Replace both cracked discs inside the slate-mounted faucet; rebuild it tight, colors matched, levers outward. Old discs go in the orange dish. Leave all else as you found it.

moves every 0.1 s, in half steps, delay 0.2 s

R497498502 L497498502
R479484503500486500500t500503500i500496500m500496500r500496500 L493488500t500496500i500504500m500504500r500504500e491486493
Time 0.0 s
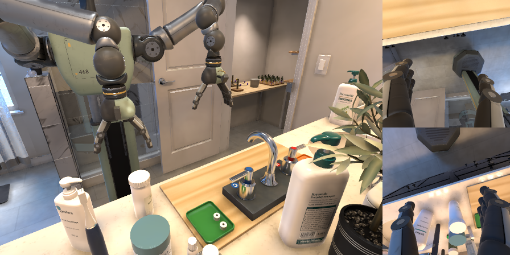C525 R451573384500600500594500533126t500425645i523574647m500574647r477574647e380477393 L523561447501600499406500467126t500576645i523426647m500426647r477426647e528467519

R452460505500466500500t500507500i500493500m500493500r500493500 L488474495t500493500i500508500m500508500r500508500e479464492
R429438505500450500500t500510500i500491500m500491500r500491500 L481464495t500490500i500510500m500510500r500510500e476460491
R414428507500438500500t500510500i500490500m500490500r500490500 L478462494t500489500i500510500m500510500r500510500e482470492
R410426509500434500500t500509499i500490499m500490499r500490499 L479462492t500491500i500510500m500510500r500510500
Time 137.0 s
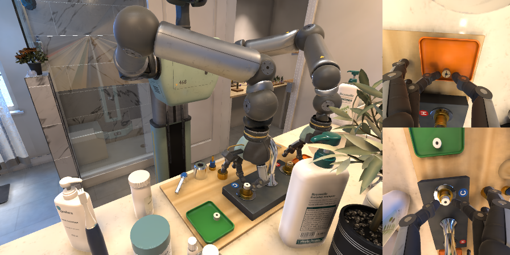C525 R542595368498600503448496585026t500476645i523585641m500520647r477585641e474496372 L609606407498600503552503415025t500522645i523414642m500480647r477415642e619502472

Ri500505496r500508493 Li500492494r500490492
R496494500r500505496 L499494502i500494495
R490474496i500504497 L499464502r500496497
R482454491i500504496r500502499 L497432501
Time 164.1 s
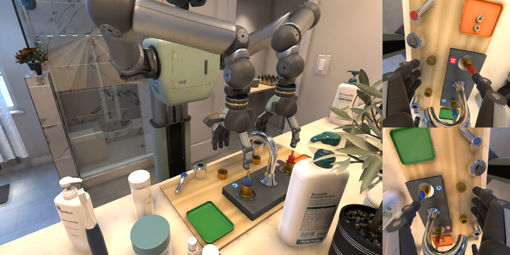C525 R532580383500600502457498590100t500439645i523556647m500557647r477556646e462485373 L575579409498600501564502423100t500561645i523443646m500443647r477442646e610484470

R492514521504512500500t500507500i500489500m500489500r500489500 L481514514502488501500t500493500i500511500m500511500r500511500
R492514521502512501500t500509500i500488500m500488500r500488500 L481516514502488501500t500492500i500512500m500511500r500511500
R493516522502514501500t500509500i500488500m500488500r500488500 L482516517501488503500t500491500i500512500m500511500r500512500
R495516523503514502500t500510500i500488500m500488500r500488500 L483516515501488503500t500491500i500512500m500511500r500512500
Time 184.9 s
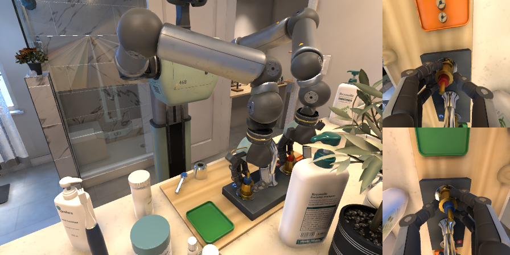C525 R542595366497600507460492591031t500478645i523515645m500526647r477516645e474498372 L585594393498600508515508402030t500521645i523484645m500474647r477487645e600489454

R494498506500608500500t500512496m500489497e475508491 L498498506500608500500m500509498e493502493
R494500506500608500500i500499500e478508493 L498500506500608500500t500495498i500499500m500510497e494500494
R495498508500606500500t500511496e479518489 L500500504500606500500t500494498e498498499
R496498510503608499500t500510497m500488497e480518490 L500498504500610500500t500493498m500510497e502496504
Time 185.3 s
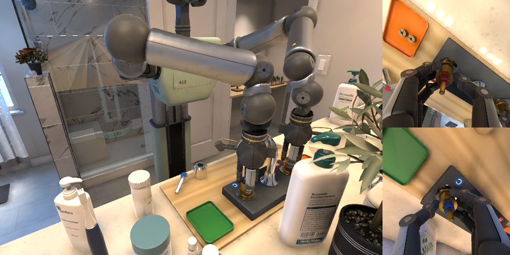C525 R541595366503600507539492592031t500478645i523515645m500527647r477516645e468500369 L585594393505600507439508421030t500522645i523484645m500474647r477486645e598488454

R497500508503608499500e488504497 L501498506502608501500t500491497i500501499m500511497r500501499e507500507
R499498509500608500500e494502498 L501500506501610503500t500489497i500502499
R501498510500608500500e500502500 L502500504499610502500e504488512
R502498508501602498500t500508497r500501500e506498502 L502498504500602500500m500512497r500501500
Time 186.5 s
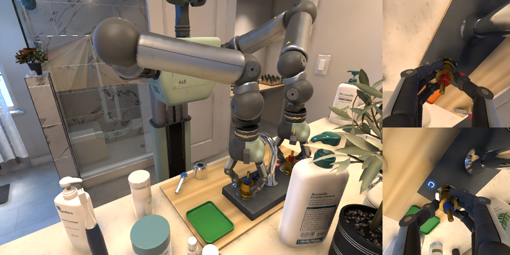C525 R540595367508600498597492477031t500478645i523514645m500527647r477516645e465502368 L584594394507600497413508548030t500522645i523485645m500474647r477487645e600484458

Rr500501500 Li500499500r500499500
R501498503500498500500i500502500m500501500r500502500 L502498501500496500500i500498500m500499500r500498500
R501498503500488500500t500499500i500502500m500501500r500502500 L502498501500488500500t500501500m500499500
R499500502500474500500t500497500i500504500m500503500r500504500 L500498500500474500500t500502500i500496500m500497500r500496500
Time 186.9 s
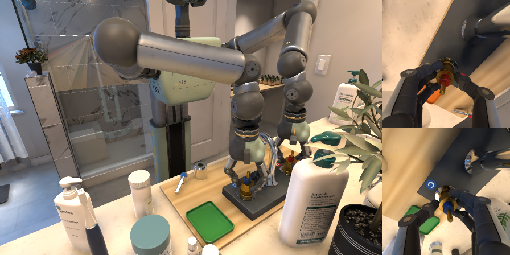C525 R540595367508600498597492478034t500476645i523515645m500528647r477517645e465502368 L585594394508600497412508547033t500524645i523484645m500473647r477487645e600484458

R500500500500442500500t500494500i500509501m500505500r500508501 L498500499500440500500t500506500i500492501m500495500r500490501
R499498497498410499500t500494500i500510501m500503500r500508501e506484506 L498500499498408499500t500506500i500491502m500497500r500488502
R500498500498394499500t500496500i500508501m500500499r500506501 L498500499498394499500t500505500i500492502
R499498502500392500500r500504501 L499498502500392500500t500501500i500495501m500501500r500494501
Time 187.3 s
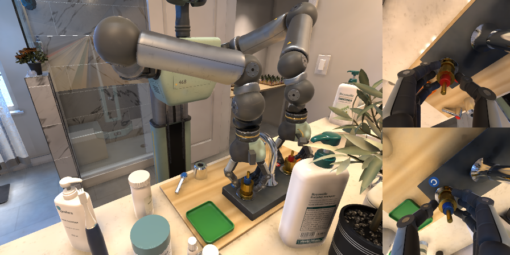C525 R541596367508600502598492520043t500472645i523523646m500532647r477524646e465500369 L585594394508600500401508506042t500529645i523477646m500470647r477478646e600487456

R499498502500390500500m500497500e526476514 L499498502501392498500m500502499
R502498501500392500500i500502500m500497500 L500498500499394497500r500498500
R502498501500394500500 L500498500498394499500e504524490
R502498501500392500500 L502498501500390500500e500512493
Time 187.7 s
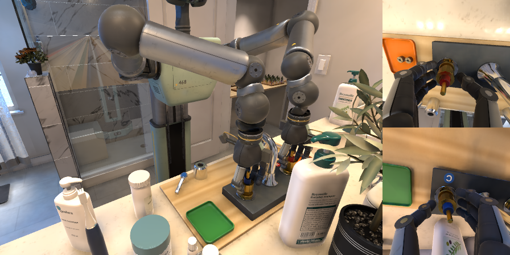C525 R541595367504600507553492585042t500470645i523527646m500530647r477527646e469494371 L585594393506600506427508432042t500530645i523472647m500471647r477473647e602494454

R502498501498390499500 L501500503500390500500e500510496
R502498504498392499500e536490518 L501498503499392497500e504508500
R502498504498392499500 L502498501499392497500
R501498503500392500500e530500512 L502498501500392500500e512510508
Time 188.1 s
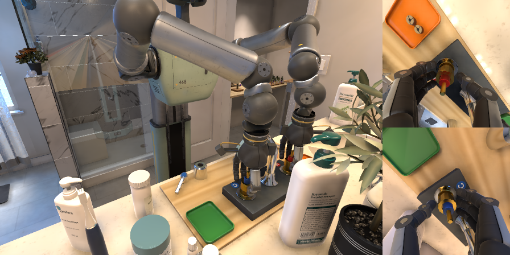C525 R541595367498600508474492596041t500470645i523528646m500528647r477528646e475490375 L585594393500600508501508400041t500530645i523472647m500472646r477472647e603496454

R501498503500392500500e523508508 L502500504500394500500
R501500506500392500500e521504508 L501498503498394499500e519514515
R498500506498392499500e518500509 L500500504501392498500e518508516
R498498506498392499500e513498506 L498496506501392498500
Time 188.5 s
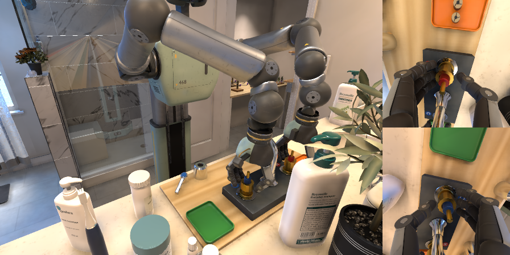C525 R542596367493600505412491547041t500470645i523528646m500528647r477528646e480489378 L586594393494600505573508432041t500530645i523472647m500472646r477472647e607498458

R497498505498390499500e510496506 L498498506500390500500
R498498503498392499500e504496505 L500498504498392499500e520510517
R498498503500392500500e501496503 L500500504499392497500e510504514
R496498502500392500500e495502497 L495496504500392500500
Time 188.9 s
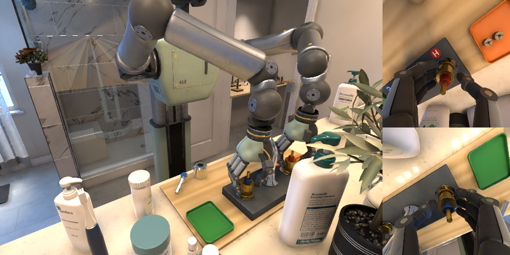C525 R542596367492600497406492468041t500470645i523528646m500528647r477528646e481487379 L586594394492600499599508506041t500530645i523472647m500472646r477472647e612501462

R495498504500392500500 L495498504500392500500e509510508
R496498502498392499500 L498498503501390498500e504500505
R494498501498392499500 L495498504500392500500e498500496
R494498501500400500500 L495498504498400499500e494494494
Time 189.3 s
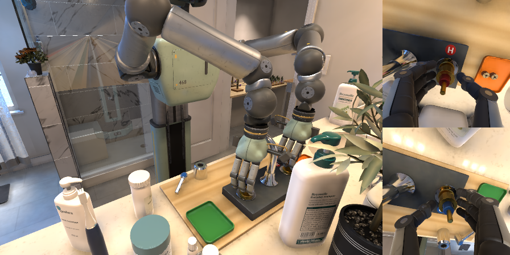C525 R541595368497600493459492409041t500470645i523528646m500528647r477528646e479484380 L586594394495600494563508577041t500530645i523472647m500472646r477472647e614501465

R496498502500436500500e496494502 L496500502498436499500
L499498502500476500500
hold
R499498502500500500500 L500498500
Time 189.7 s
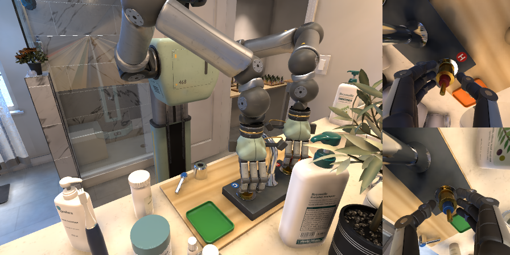C525 R541595368501600492506492401041t500470645i523528646m500528647r477528646e477481380 L585594394499600492520508598041t500530645i523472647m500472646r477472647e614501465

hold
Rt500502500i500499500m500498500r500499500 Lt500498500i500502500m500501500r500502500
Rt500505500i500495500m500495500r500495500 Lt500495500i500505500m500505500r500505500
R499498502500502500500t500505500m500495500 L496498502500502500500t500495500m500508500r500505500
Rt500505500i500495500m500499500r500495500 Lt500495500i500505500m500504500r500505500
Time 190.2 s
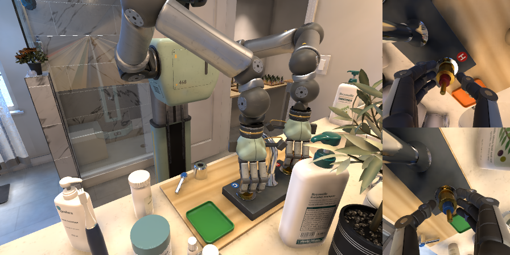C525 R541595368501600492506492401039t500471645i523528646m500528647r477527646e477481380 L586594394499600492520508598040t500529645i523473647m500472646r477473647e614501465

R499500502500504500500t500505500i500496500m500501500r500495500 L499498502500504500500t500495500i500505500m500499500r500505500
R498500503500512500500t500505500i500496500 L499498502500512500500t500495498i500502499m500503499r500502499
R499498502500524500500t500505499i500498500m500495499r500498500 L499498502500526500500t500485495i500506498m500510498r500506498
R500498500500558500500t500514495i500494498m500489497r500495498 L500500500500558500500t500477490i500510496m500516496r500510496e493488496
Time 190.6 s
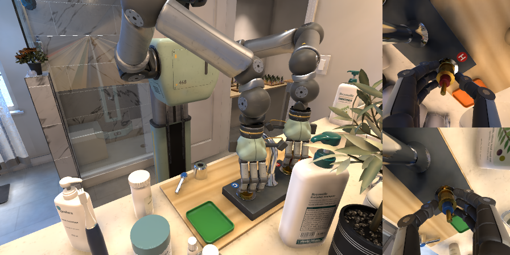C525 R541595368500600492503492400033t500476645i523522646m500527647r477521646e477482380 L585594394498600492523508597034t500525645i523479647m500474647r477479647e614501465

R500498500500592500500t500522490i500490496m500484495r500490496 L500498500500590500500t500477491r500510497
R500500500500604500500t500519492i500493497m500486496r500493497 L499498497499604502500i500507498m500518495r500508498
R499498497500608500500t500517493i500495499m500484496r500495499 L498498496499608502500t500481493i500503500m500520495r500504500e483480486
R498498496500608500500t500514495i500498501m500483496r500499501 L498498496500608500500t500483494i500501501m500520495r500502500
